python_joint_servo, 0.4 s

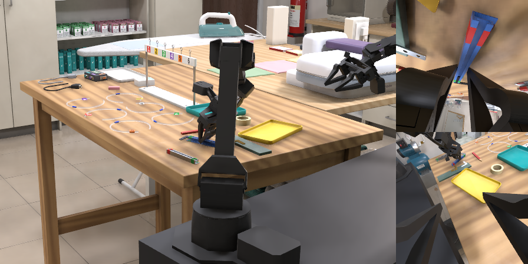R joints 40 -31 141 48 25 119, 278 -208 153, 39 73 -56, 89 -45 4, 66. L joints 50 28 88 -39 54 82, 472 144 16, 55 14 -82, -20 98 2, 17. Camera -806 1333 580, 70 -64 -30, -67 -74 1
right.servo_j([0.690, -0.542, 2.452, 0.846, 0.430, 2.071])
right.gripper.move(0.066)
left.servo_j([0.867, 0.494, 1.535, -0.679, 0.938, 1.428])
left.gripper.move(0.017)

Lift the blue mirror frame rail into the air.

right.servo_j([0.636, -0.354, 2.290, 1.010, 0.527, 1.609])
right.gripper.move(0.033)
left.servo_j([0.839, 0.434, 1.555, -0.585, 0.906, 1.208])
left.gripper.move(0.008)
